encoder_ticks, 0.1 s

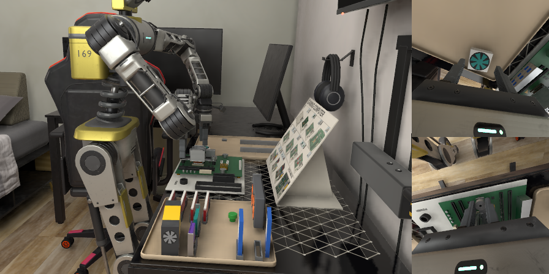R joints 40 2 -90 102 40 -98 -83, 220 75 817, 0 0 -100, 1 100 0, 22. L joints 79 69 -126 122 -123 55 -101, 280 291 814, 0 -1 -100, 24 -97 1, 67. Torso joints 477. Base. Camera 392 -1267 1228, -6 97 -25, 100 7 2
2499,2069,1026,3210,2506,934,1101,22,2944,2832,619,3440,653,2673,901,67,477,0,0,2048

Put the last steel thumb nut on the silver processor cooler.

2420,2068,1094,3210,2429,887,1352,0,2944,2832,619,3440,652,2673,902,67,477,0,0,2048
